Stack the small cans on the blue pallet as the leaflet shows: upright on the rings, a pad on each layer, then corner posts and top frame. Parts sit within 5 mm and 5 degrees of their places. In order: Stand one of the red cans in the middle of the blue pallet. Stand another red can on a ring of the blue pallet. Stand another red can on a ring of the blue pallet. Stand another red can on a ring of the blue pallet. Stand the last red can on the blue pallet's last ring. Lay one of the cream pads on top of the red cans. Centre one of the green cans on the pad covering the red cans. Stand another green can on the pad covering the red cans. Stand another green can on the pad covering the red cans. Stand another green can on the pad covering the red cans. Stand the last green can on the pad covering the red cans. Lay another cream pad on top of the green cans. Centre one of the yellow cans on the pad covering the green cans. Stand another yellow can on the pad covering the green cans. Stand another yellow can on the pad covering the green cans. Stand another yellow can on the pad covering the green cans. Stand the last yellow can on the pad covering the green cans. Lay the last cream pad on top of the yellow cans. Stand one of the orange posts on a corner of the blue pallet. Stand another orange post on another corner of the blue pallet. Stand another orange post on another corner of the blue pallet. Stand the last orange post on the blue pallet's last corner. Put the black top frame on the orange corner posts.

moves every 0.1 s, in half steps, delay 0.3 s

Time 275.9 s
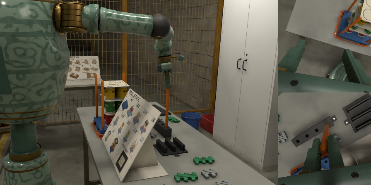C514 R541578586516599502499502400013e520503516 L389529644552583521538500407066e296496602

R499426499
R493422501
R480434505500504500500
R458450513500508500500
R431464522500510500500e498480518
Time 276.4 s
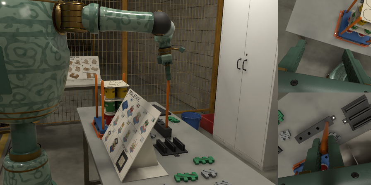C514 R541565586516599502499502400013e520500514 L389529644552583521538499407066e296496602

R412476525499512501500
R405488524499514501500
R404500522500514500500
R404510522500514500500
R410520519500512503500
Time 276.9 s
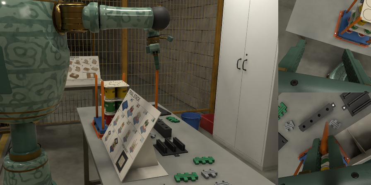C514 R524555591516599500490502401013e520495517 L389529644552583521538499407066e296496602

R420526516500510503500
R436526512
R462524505500502500500
R482518500
hold
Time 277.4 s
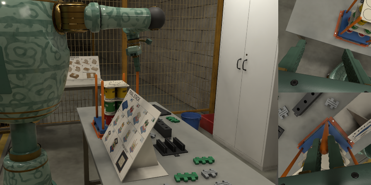C514 R499560596515599498478502402013e516495528 L389529645552583521538499407066e296496602

hold
hold
hold
R500514500500500500509
R501532499e498506504
R501538499
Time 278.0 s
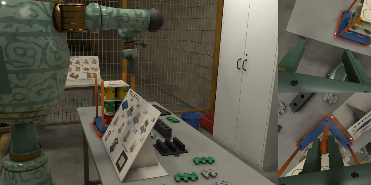C514 R496563596515599498478502402013e515496531 L389529644552583521538500407066e296496602

R500536500
R499534499
R500532500
R500526500
R499522499
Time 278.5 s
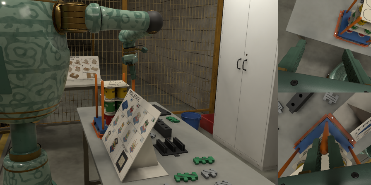C514 R496571597515599498478501403013e515499533 L389529645552583521538500407066e296496602

R499516499
R499510499500500500509
hold
hold
hold
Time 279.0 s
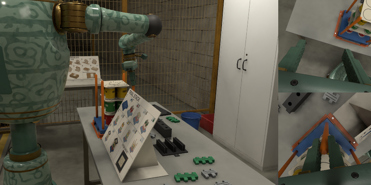C514 R496578597515599498478502402014e514502534 L389529645552583521538500407066e296496602

R500502500500500500510
R500502500500500500504
R500488500500500500497
R501468499
R500446497
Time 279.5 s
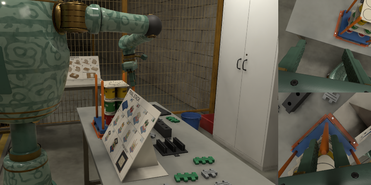C514 R496579597515599498478501402024e514503534 L389529644552583521538499407066e296496602

R499426499500500500497
R500426500
R499446499
R499470499
R501486499
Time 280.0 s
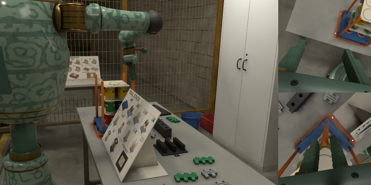C514 R496568597515599498478502402018e515498532 L389529644552583521538499407066e296496602

hold
R500500500
hold
B500501498
B501502494
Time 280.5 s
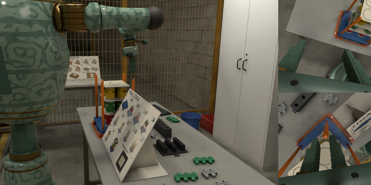C514 R496560596515599498478501402018e515495531 L389529644552583521538499407066e296496602

B503504488
B505507481
B506509474
B507511467
B508514461
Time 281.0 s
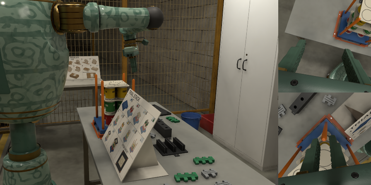C514 R497560594515599498475501403018e515495530 L392529645552583519535500406066e297496604

B510516455
B512517450
B513519445
B514521439
B515523435
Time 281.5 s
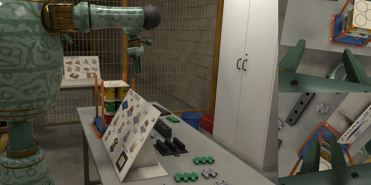C514 R503560583515599495461501408018e511495518 L406529649555583511521500402066e306496621

R499498499 B516524431
B517524428
B518526425
B518527422
B519527421
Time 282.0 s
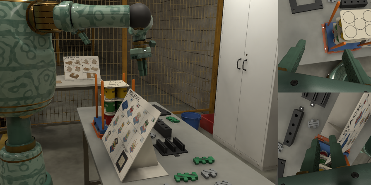C514 R508560563513599492440501420018e501495498 L431529651556583498496499400066e326496648

B520528418
B520528418
B519528418
B519528418
B520528418
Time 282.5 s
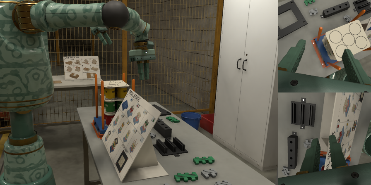C514 R508560537510599488418501443018e481495478 L461529645552583481466499406066e360496674

B519527420
B519527422
B518526424
B517524428
B516524431
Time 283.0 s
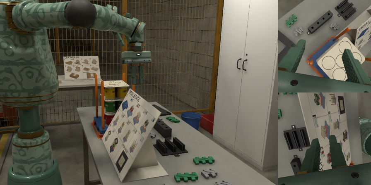C514 R500560512506599486404501471018e456495464 L488529629544583465438499421066e401496688

B515523434
B514521439
B513519444
B512517450
B511516455
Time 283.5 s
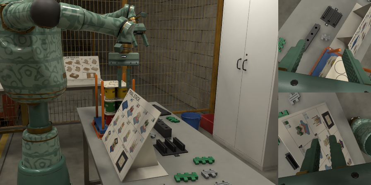C514 R487560494502599485400501498018e431495459 L507529609533583455420499441066e440496689

B509514460
B507511467
B506509474
B504507480
B503505487
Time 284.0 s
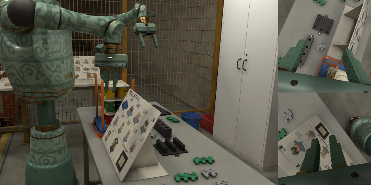C514 R476560484499599485401501515018e413495460 L517529594524583450410499456066e466496684

B502503493
hold
hold
hold
L499508517499492501497
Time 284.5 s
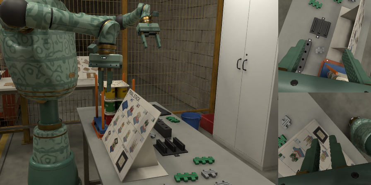C514 R472560481498599485402501521018e407495461 L519529589521583449408499461066e475496681

L498520537497480506500
L497534556497470508500
L497544568495460512500
L498550569495456512500
L498550566495454512500
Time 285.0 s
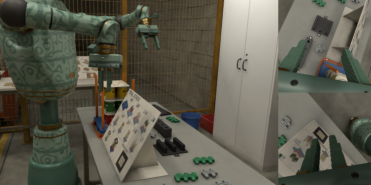C514 R472560481498599485402501521018e407495461 L519532594524583450413496452063e473497685

L497550565494452514500
L497548565494452514500
L497546562495454512500
L496548561495454512500
L496546558495452512500
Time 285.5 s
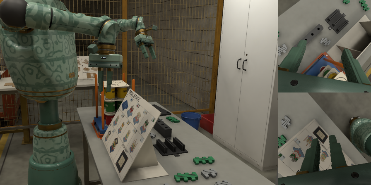C514 R472560481498599485402501521018e407495461 L518546613534584458443483420063e465501698

L494546556494452514500
L493544555494452514500
L493542555495454512500
L493544555495454512500
L493544555495452512500
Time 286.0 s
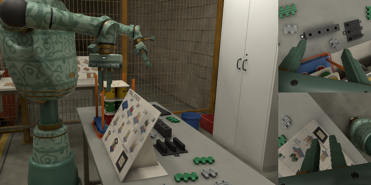C514 R472560481498599485402501521018e407495461 L517559629540587471487474404063e457504706

L492544553495452512500
L492542553494454514500
L490544552494454514500
L490544552495452512500e491498508
L489544553495452512500
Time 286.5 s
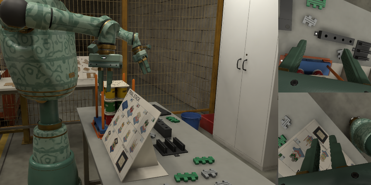C514 R472560481498599485402501521018e407495461 L515572644539591484534470411063e452507710

L490544552494454514500
L487546552495454515500
L487544552495452512500
L487546552495454512500
L486546553494454514500
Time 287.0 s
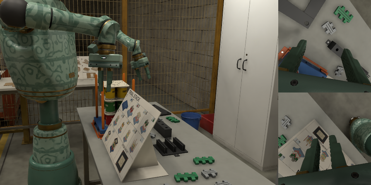C514 R472560481498599485402501521018e407495461 L512584659531595495574473438063e449508712

L486548553494452514500
L484550554495452512500
L484550554495454512500
L483552556495454512500
L483556556494454514500
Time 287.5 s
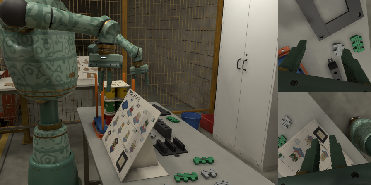C514 R472560481498599485402501521018e407495461 L508598673519598501596482479063e448510713

L482558554494454514500
L482560554495456512500
L483560550495460510500
L488548532497472506500
L492534518498484504500
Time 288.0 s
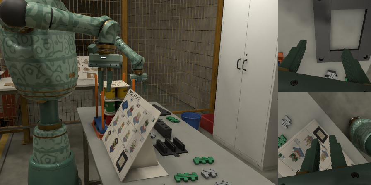C514 R472560481498599485402501521018e407495461 L504614689504600501597496525063e448515712

L497516506
L499504501500498500500
hold
hold
L506506489
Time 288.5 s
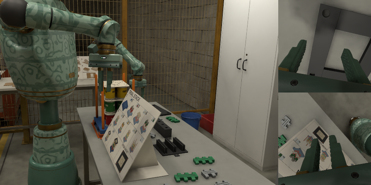C514 R472560481498599485402501521018e407495461 L502624695499600499591501542063e449521709

L511516476
L515530463
L518542457
L516550461
L513550472e524536452
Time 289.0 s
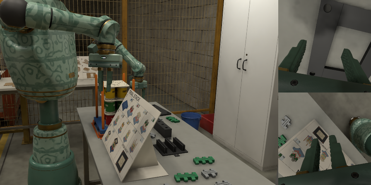C514 R472560481498599485402501521018e407495461 L503627692499600499590501543063e450522707

L508544485501500499500
L503536494
L497532500
L499528501
L500522500
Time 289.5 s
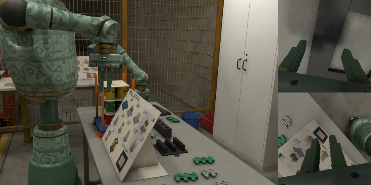C514 R472560481498599485402501521018e407495461 L507640684499600500590501543063e457532694

L500514500
L499508501
hold
hold
hold
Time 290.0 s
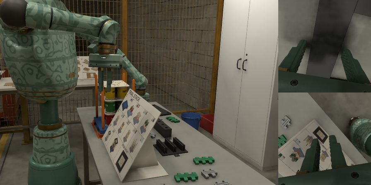C514 R472560481498599485402501521018e407495461 L506646684499600500590501543063e457538689

hold
hold
L501498499
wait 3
L499500501500500500471
hold
hold
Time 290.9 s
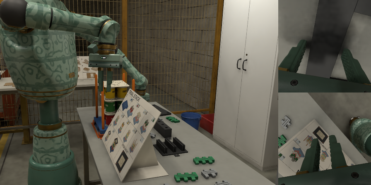C514 R472560481498599485402501521018e407495461 L507646684500600500590500543063e457539688

hold
L500488500
L500470500
L503446500501510499500
L501420499501528499500
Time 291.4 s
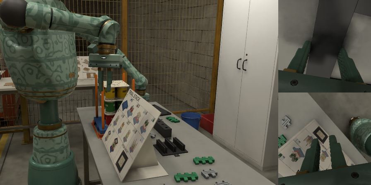C514 R472560481498599485402501521018e407495461 L507646684500600500590501543048e457539688

L500408497500540500500
L501406499500546500500
L503412497500548500500
L503416494500548500500
L502420493499548499500e492458526
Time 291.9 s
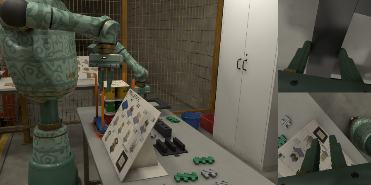C514 R472560481498599485402501521018e407495461 L507630683499600500597501525048e455527700

L503422492499550499500e489462524
L503424492500548500500e492464518
L503426489500548500500e492470515
L504428486499550499500e491476514
L504430486499550499500
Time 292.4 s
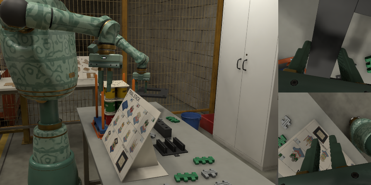C514 R472560481498599485402501521018e407495461 L507608682499600500597501477048e452515709

L504430483499548499500
L504432480499548499500
L504434478499548499500
L504434478499550499500
L504436475499550499500
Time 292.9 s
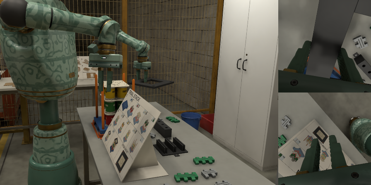C514 R472560481498599485402501521018e407495461 L508589679499600500576501435048e450508712

L503438470499548499500
L502440466499548499500
L501444462499548499500
L499446457497548500500
L497450455497548500500
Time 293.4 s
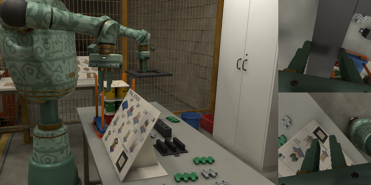C514 R472560481498599485402501521018e407495461 L509572672499600500537501407048e450504712

L493456450500548500500
L492462443500548500500e524488479
L489470440497548500500e524488479
L483476437497548500500
L476486435499548501500
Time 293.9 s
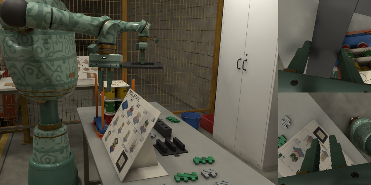C514 R472560481498599485402501521018e407495461 L508558660499600501489501401048e455501708

L475492434499548501500
L471500435499548501500
L465508435496548501500
L459516434496548501500
L455520435499548501500
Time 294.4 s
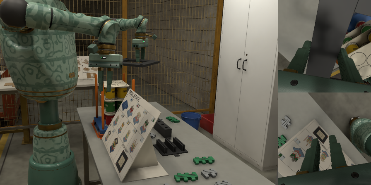C514 R472560481498599485402501521018e407495461 L504553643499600501444501417048e462500701

L452526438499546501500
L449532444499544501500
L455532457498536504500
L470528476498524504500
L485518489499512501500
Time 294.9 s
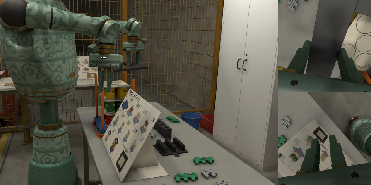C514 R472560481498599485402501521018e407495461 L493558625500600501412500452048e468505693

hold
L497498500
hold
hold
hold
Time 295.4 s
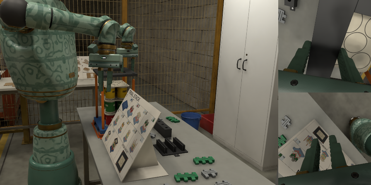C514 R472560481498599485402501521018e407495461 L486565618500600500404500471048e470510689

L499498501500500503500
hold
L497498500
L497498500499500501500
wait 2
L499502499
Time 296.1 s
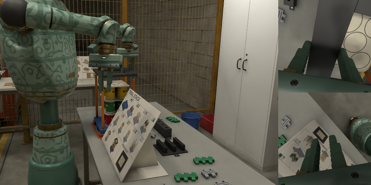C514 R472560481498599485402501521018e407495461 L486565619499600500404499471048e470510689

L499508499499498501500
L497514500
L497520500
L497524500
L497524500
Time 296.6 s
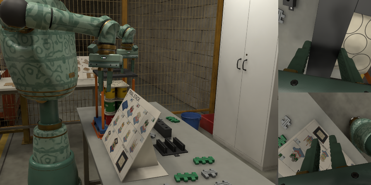C514 R472560481498599485402501521018e407495461 L485567618499600500405499470048e469511689

L499522501
L499522501500500503500
L499522501
L499522501
L499518501
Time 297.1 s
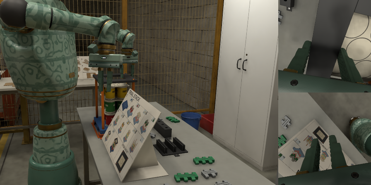C514 R472560481498599485402501521018e407495461 L485574618499600500405499470048e468515689

L499512501
hold
hold
hold
L497500500500500500510
